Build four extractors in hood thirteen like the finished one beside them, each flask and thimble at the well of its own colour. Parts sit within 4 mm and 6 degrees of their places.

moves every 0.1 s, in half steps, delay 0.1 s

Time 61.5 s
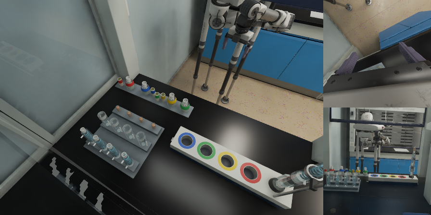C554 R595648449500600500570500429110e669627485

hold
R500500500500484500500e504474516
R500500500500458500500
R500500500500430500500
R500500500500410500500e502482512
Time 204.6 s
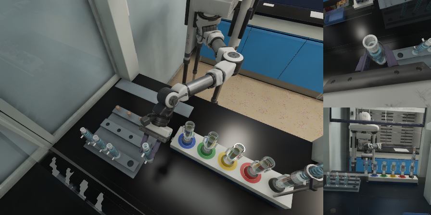C554 R483652306461565435414500551037e577624400

R609466483
R609466483
R611466483
R610468485500502500500
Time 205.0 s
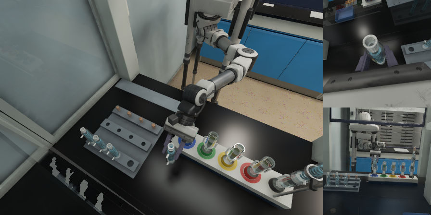C554 R506645303461565435414500551037e592622404

R610470487
R610470487
R610470487
R612470489
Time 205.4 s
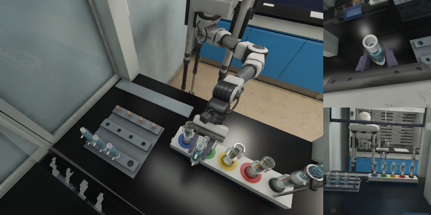C554 R528639300460565435415500552037e603622409

R612472489
R612472491
R612472491
R612474493
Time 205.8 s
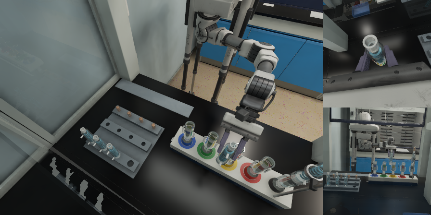C554 R552633298460565435415500552037e611622414

R612476493
R614480493
R612484495
R602490497
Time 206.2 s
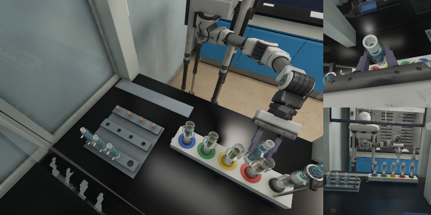C554 R577629296460565435415500552037e616622417

R586498498
R562506498
R538510499
R518508498
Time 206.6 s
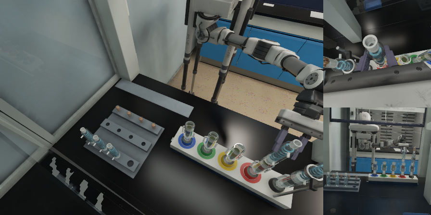C554 R589630296460565435415500552037e618623418

hold
hold
hold
R500506500
R500514500
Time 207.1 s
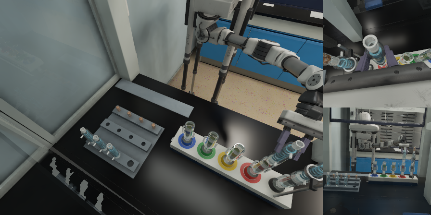C554 R589630296460565435415500552037e618623418

R500522500
R500526502
R500526502
R502524500
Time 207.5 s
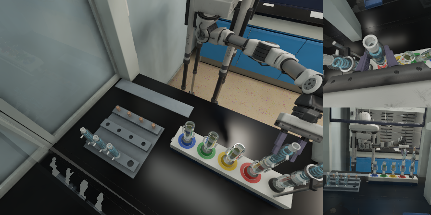C554 R589636296460565435415500552037e620626419

R500518500
R500516500
R500510500
hold
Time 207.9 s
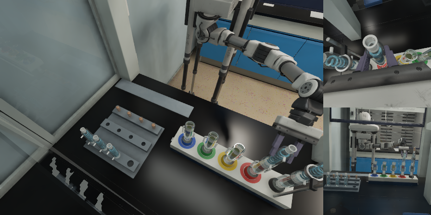C554 R589638296460565435415500552037e621628420

hold
R500504500500500498523
hold
hold
hold
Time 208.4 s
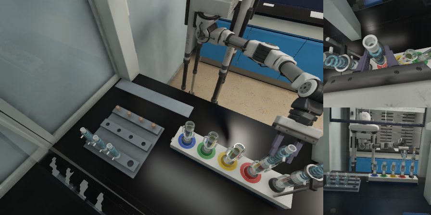C554 R589639296461565435415500552059e621629420

hold
hold
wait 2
R506496510
R513490524
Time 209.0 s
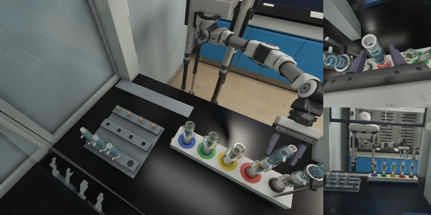C554 R590639297461565435415500552060e621628420

R525484545
R528480559
R510484564
R480490563
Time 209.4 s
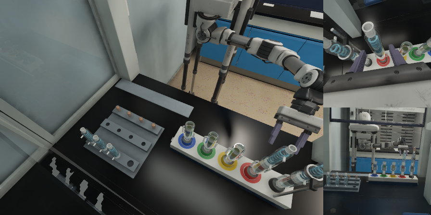C554 R594635307461565435414501552060e630629429

R442500556
R415506550
R397512541
R391516535
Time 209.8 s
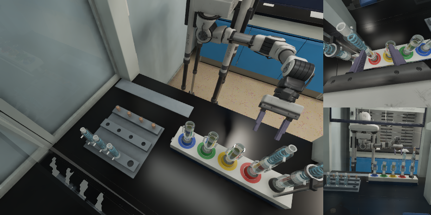C554 R578636318461565434414501552060e635628434

R391520529
R391522525
R389522523
R389524521
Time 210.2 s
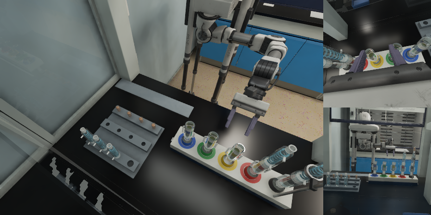C554 R556640324461565435414500552060e632626431

R389524519
R391526517
R392526515
R392528515
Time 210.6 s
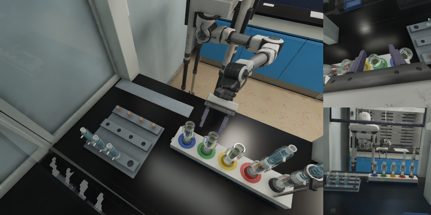C554 R534645327461565435414500552060e624624423

R392530513
R392532513
R390532513
R392532513
